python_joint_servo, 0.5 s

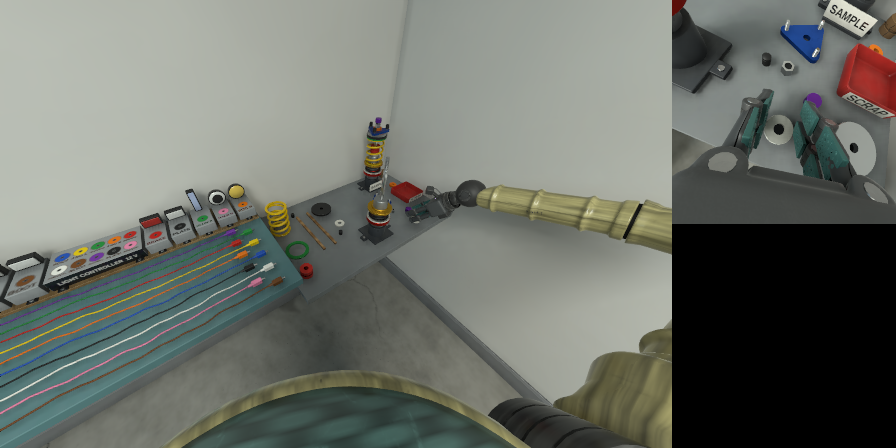R joints 118 77 46 105 102 31 -16, 766 -468 762, 55 38 -74, 57 -82 1, 38. Torso joints 487. Base. Camera 133 -17 1342, 73 -14 -67, -19 -98 0
arm.servo_j([2.054, 1.339, 0.807, 1.839, 1.783, 0.541, -0.281])
arm.gripper.move(0.038)
torso.move(0.487)
base.move(0.000, 0.000, 0.000)

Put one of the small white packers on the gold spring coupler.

arm.servo_j([2.226, 1.352, 0.864, 1.902, 1.775, 0.741, -0.165])
arm.gripper.move(0.027)
